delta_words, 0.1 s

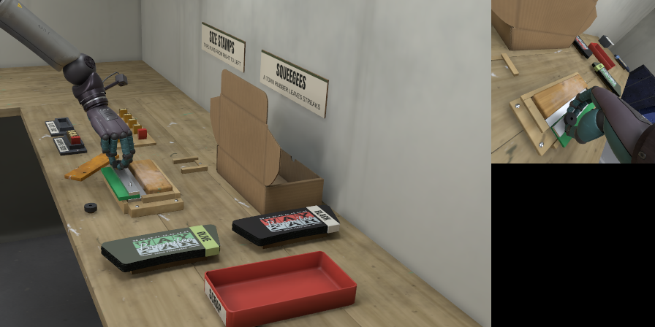R -282 567 1399, 1 100 1, 75 0 -66, 20, tips 12 28 124, 24 63 125, 6 63 125, -10 43 56, -22 42 51. Base. Camera 631, 1 37 93, 100 -4 0

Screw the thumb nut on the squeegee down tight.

R left 2 away 1 tipnear 1 cw 39 close 16t506510498i499497499m501497499r500500500l500500500 B500500500
